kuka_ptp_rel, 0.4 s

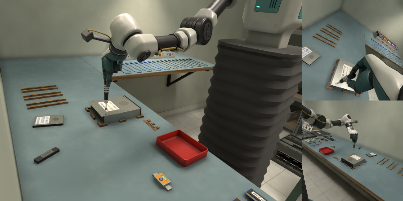R joints 51 -6 38 -41 -102 112, 575 -281 970, 3 -5 -100, -34 -94 4, 4, tips 15 33 124, 16 60 125, 7 44 67, -9 40 59, -20 38 54. Torso joints 456. Base. Camera 978 338 1226, -66 -64 -40, -72 68 9

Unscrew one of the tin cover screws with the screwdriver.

PTP_REL {A1 0.06, A2 0.06, A3 -1.05, A4 0.17, A5 0.76, A6 0.62}
GRIP(0.0)
